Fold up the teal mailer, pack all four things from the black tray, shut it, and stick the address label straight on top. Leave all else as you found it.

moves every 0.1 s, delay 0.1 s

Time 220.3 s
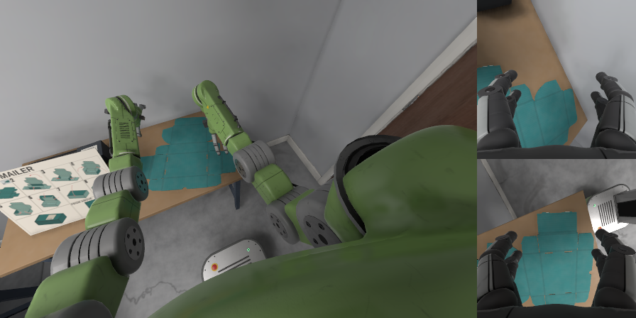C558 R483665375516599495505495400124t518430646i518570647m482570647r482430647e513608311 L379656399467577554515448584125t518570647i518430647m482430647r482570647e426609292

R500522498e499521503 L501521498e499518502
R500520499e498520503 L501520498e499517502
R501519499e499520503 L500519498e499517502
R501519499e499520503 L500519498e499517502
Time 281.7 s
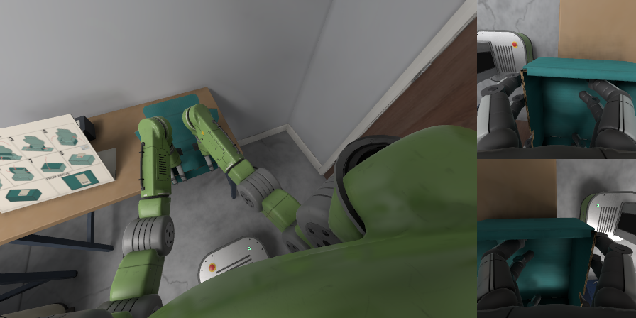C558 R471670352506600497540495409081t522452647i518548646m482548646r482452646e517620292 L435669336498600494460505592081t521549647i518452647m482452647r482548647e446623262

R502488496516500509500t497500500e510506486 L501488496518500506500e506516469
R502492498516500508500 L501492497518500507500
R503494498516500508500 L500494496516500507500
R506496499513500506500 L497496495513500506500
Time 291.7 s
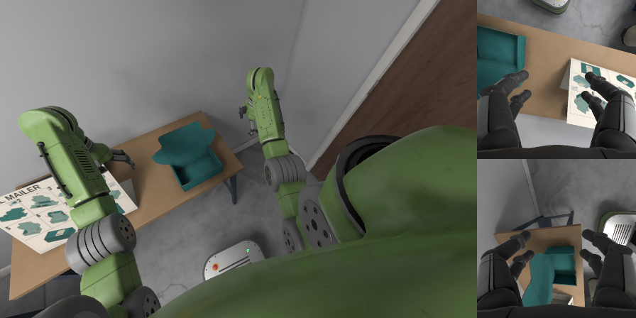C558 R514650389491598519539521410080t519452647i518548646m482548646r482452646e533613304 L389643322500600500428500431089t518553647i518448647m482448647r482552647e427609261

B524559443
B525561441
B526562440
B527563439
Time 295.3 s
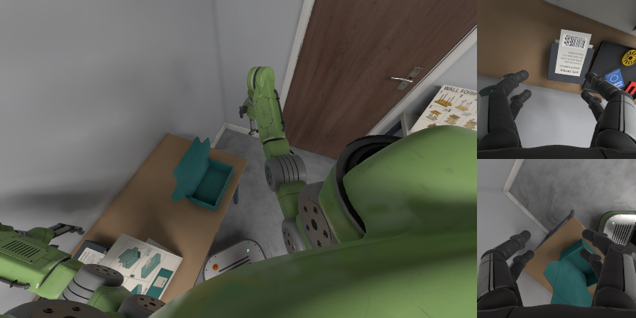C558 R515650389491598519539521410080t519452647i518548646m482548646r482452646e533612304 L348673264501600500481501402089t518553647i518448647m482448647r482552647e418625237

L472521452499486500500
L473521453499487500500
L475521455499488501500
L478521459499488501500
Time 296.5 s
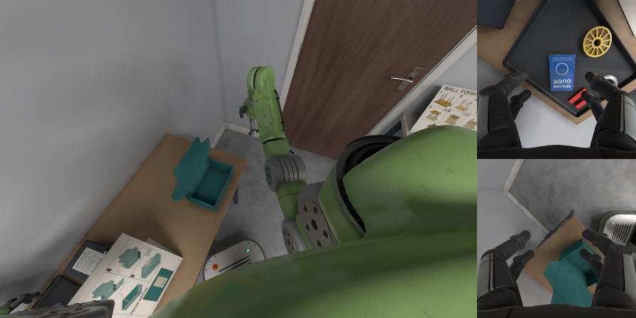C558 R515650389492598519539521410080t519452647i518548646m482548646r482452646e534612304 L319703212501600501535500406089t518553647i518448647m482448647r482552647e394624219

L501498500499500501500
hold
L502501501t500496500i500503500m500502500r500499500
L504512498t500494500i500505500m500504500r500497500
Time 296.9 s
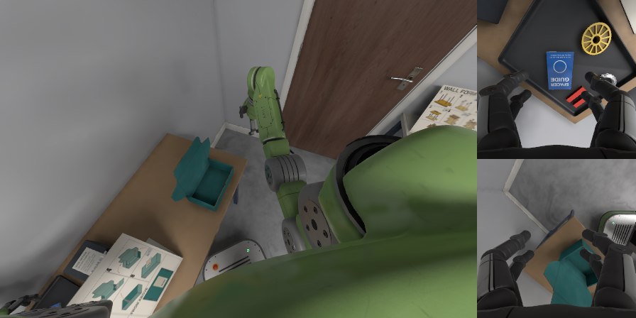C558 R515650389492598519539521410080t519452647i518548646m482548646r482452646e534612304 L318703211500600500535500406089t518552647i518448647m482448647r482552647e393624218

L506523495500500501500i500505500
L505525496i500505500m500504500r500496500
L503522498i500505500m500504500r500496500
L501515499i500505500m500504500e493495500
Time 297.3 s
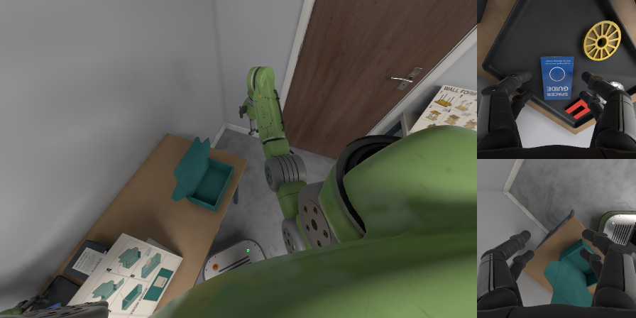C558 R515650389492598519539521410080t519452647i518548646m482548646r482452646e534612304 L320712210500600500535500406078t518547647i518453647m482452647r482549647e393626218

L501508500t500498500i500505500m500505500r500496500e495494500
L501503500t500497500i500505500m500505500r500496500
Li500505500m500505500r500496500
Lt500497500i500505500m500505500r500496500
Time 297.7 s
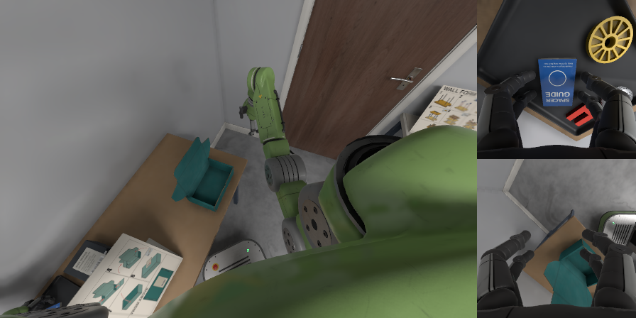C558 R515650389492598519539521410080t519452647i518548646m482548646r482452646e534612304 L320717210500600500535500406069t518545647i518460647m482457647r482545647e391624218

Lt500496500i500505500m500505500r500496500
Lt500496500i500505500m500505500r500495500
Lt500495500i500505500m500505500r500495500
Lt500495500i500505500m500505500r500495500
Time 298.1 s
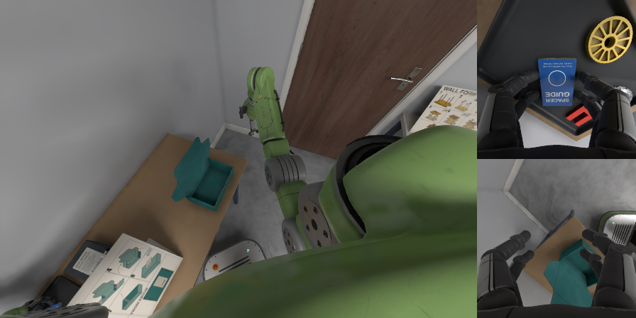C558 R515650389492598519539521410080t519452647i518548646m482548646r482452646e534612304 L320717210500600500535500406060t518540647i518465647m482463647r482541647e391624218

L502498500t500495500i500505500m500505500r500495500
L502495500t500495500i500505500m500505500r500495500
L501491500t500500499i500500499m500505500r500500499
L501484499t500498499i500502499m500502499r500498499
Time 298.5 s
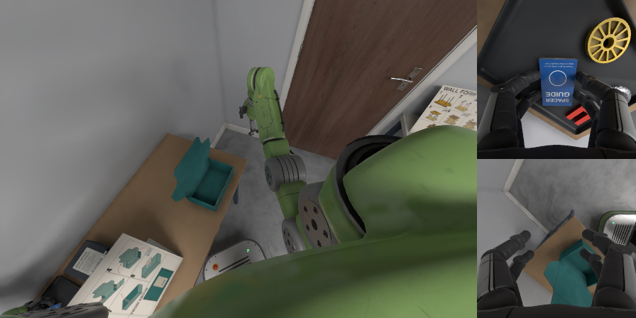C558 R515650389492598519539521410080t519452647i518548646m482548646r482452646e534612304 L320716210500600500535500406053t518536647i518467647m482467647r482537647e392625218

L501477499t500493498i500509498m500508498r500491498
L502473500t500488498i500516497m500513497r500484498
L502472500t500486498i500519496m500517496r500481497
L501482500
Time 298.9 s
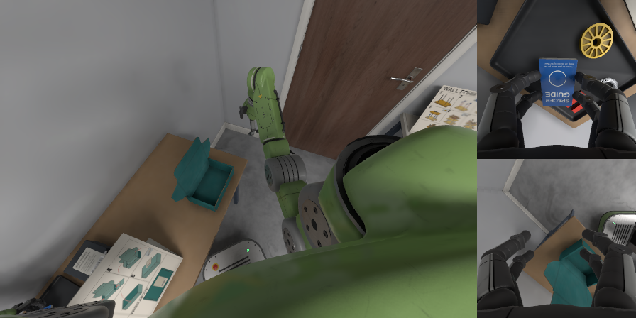C558 R515650389492598519539521410080t519452647i518548646m482548646r482452646e534612304 L320707210499600500535500406052t518535646i518468646m482468646r482536646e395626218

L501493499m500518496
hold
hold
L501500500
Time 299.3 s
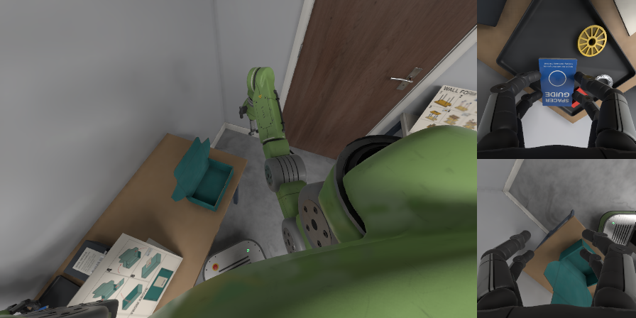C558 R515650389492598519539521410080t519452647i518548646m482548646r482452646e534612304 L320703210500600500535500406051t518535647i518468646m482468646r482535646e395625218

hold
L507491513500501500500
L518478537500503500500
L527470555500505500500
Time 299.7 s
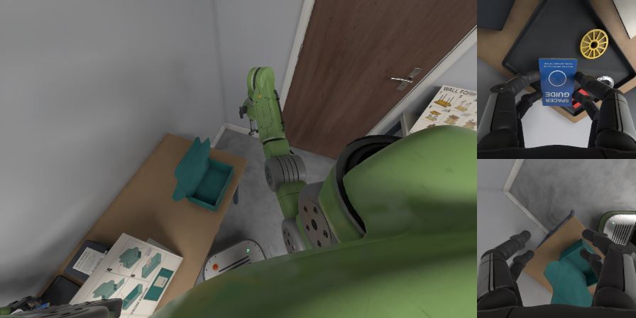C558 R515650389492598519539521410080t519452647i518548646m482548646r482452646e534612304 L321702212500600500534500406051t518535647i518468646m482469646r482535646e397626219

L530468560500506500500
L530468560500506500500
L530469559500506499500
L530470559500506499500
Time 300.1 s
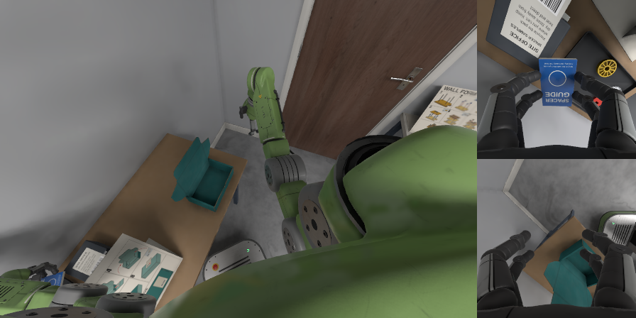C558 R515650389492598519539521410080t519452647i518548646m482548646r482452646e533612304 L334687240498600499526500403051t518535647i518468646m482469646r482535646e410629228

L530471559501506499500
L531470560501506499500
L531469560500506499500
L531470560500506499500
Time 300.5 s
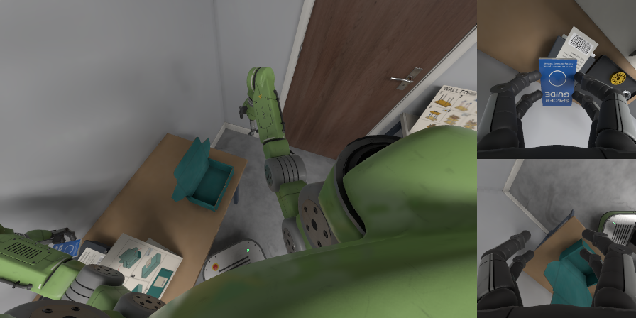C558 R515650389492598519539521410080t519452647i518548646m482548646r482452646e534612304 L347674266499600499517499401051t518535647i518468646m482469646r482535646e418628237

L531470560501505499500
L532471558501505499500
L536474555501506499500
L545481549501506499500
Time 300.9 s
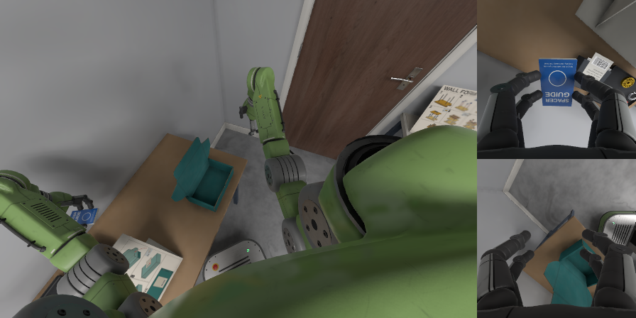C558 R515650389492598519539521410080t519452647i518548646m482548646r482452646e533612304 L361662291499600499509499400051t518535647i518468646m482469646r482535646e420622246

L555488542500506499500
L563495529500506499500
L566498514501506499500
L568500500501506499500
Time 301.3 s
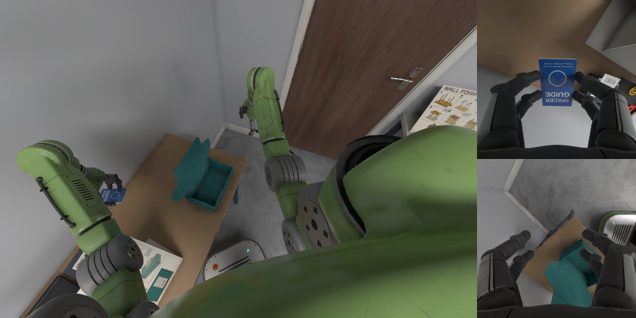C558 R515650388492598519539521410080t519452647i518548646m482548646r482452646e534612303 L385658307499600499500499400051t518535647i518468646m482469646r482535646e429620250

L570502488500505499500
L571504481500505499500
L570505480500506499500
L570505480499506499500
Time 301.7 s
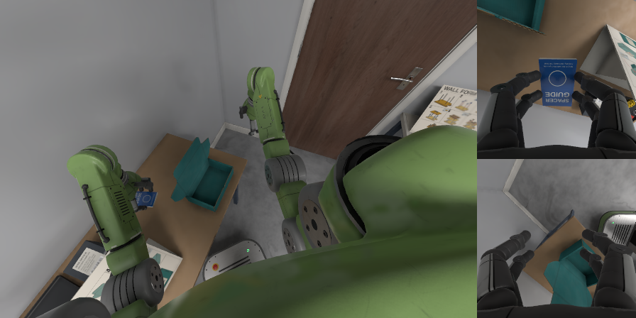C558 R514650389492598519539521410080t519452647i518548646m482548646r482452646e533612304 L415658302499600500492500400051t518535647i518468646m482469646r482535646e443624238

L570505481499506499500
Re500501501 L570505481500506499500e508493468
L570505480500506498500
L561507488500505498500
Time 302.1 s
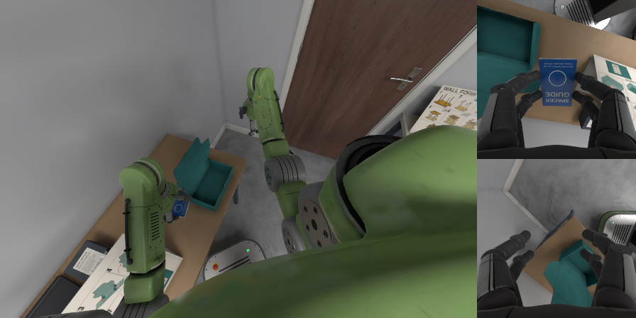C558 R514651389492598519539521410080t519452647i518548646m482548646r482452646e533613304 L442661295498600500484500401051t518535647i518468646m482469646r482535646e450625223

L545512501499505499500
L528517517499504499500
L512522531500504498500
L504524538500504498500
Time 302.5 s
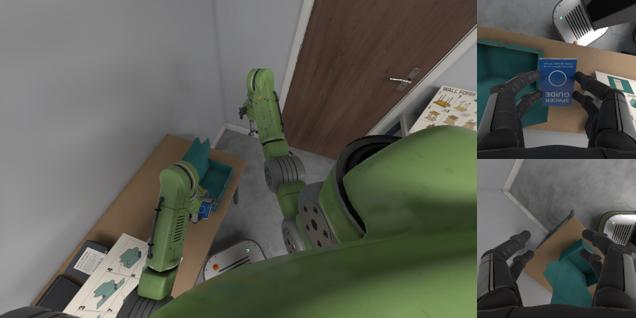C558 R514651389492598519539521410080t519452647i518548646m482548646r482452646e533613305 L463668298499600499476499403051t518535647i518468646m482469646r482535646e450629225

L501524540501504499500
L500523540501504500500
L500523539501503500500
L500524539501503499500
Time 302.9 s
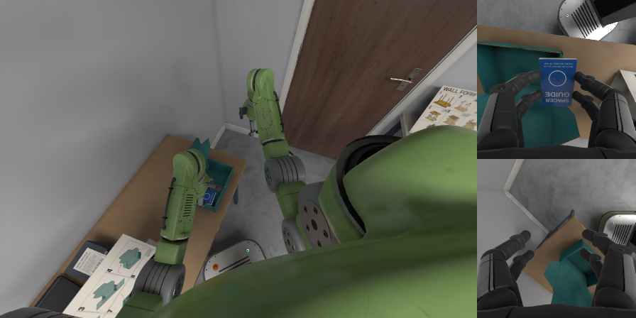C558 R514651389492598519539521410080t519452647i518548646m482548646r482452646e533613304 L464678315499600498470498405051t518535647i518468646m482469646r482535646e453635240

L500524540502504499500
L500523540502504500500
L500524540502504500500
L499524534502503500500
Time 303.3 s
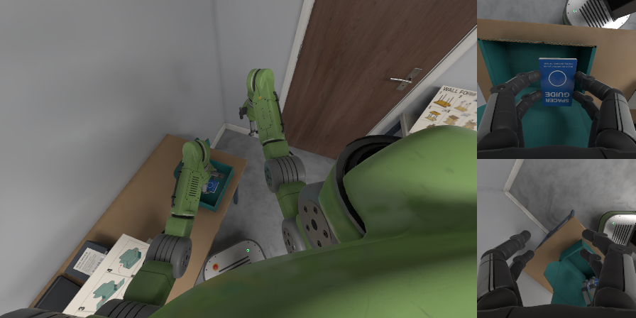C558 R514651389492598519539521410080t519452647i518548646m482548646r482452646e533613304 L465688330500600499466498406051t518535647i518468646m482469646r482535646e454636255

L499525524501502500500
L499527513
L499528505
L498529500502500499500
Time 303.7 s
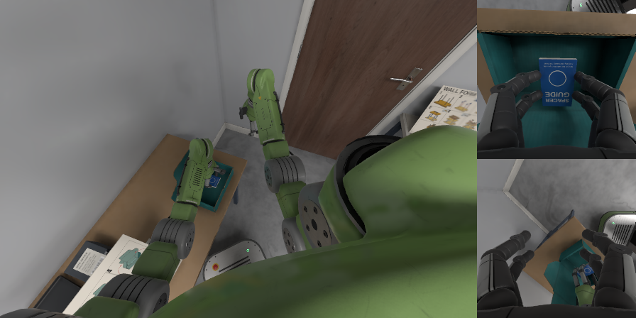C558 R514652388491598519539521410080t519452647i518548646m482548646r482452646e533613303 L466701341499600498462498407051t518535647i518468646m482469646r482535646e456635265

L498531499
L498530499
L499524499
L499517499
